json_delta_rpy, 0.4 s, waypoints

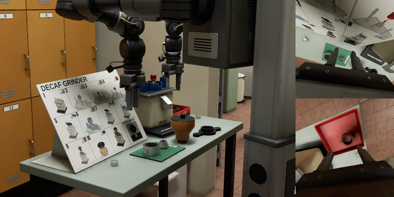R 616 -240 133, 1 0 -100, 19 -98 0, 75. L 404 156 151, 0 0 -100, 42 -91 0, 39. Base. Camera -814 1095 510, 75 -62 -21, -64 -77 0

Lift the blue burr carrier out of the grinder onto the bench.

{"right": {"position": {"x": -23.6, "y": 49.7, "z": 81.8}, "rotation": {"roll": -0.2, "pitch": 0.4, "yaw": -22.4}, "grip": 0.83}, "left": {"position": {"x": 0.1, "y": 0.3, "z": 0.0}}, "base": {"forward": 0.1, "left": 0.0, "turn_left": 0.0}}
